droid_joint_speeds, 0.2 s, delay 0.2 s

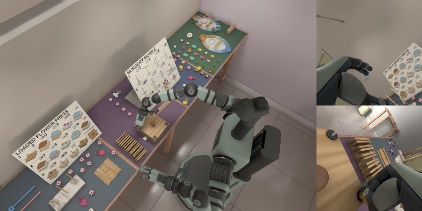R joints 102 2 40 50 2 -46 -89, 612 19 77, 10 2 -99, -1 100 2, 0, tips 18 36 68, 15 38 104, 5 37 62, -9 34 56. L joints 156 101 83 138 72 15 -54, 419 369 387, 71 0 -70, -70 -1 -71, 63, tips 12 -1 105, 20 -77 105, 5 -77 106, -8 -34 55. Torso joints 669. Base. Camera 304 612 1407, 16 -51 -84, -93 -37 4

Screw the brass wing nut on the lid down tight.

[0.00, 0.01, 0.00, 0.01, -0.03, 0.04, -0.02, 1.00, 0.000, 0.000, 0.000, 0.000, 0.000, 0.000, 0.000, 0.000, 0.000, 0.000, 0.000, 0.000, 0.00, 0.00, 0.00, 0.00, 0.00, 0.00, 0.00, 0.21, 0.000, 0.000, 0.000, 0.000, 0.000, 0.000, 0.000, 0.000, 0.000, 0.000, 0.000, 0.000, 0.001, 0.000, 0.000, 0.00]
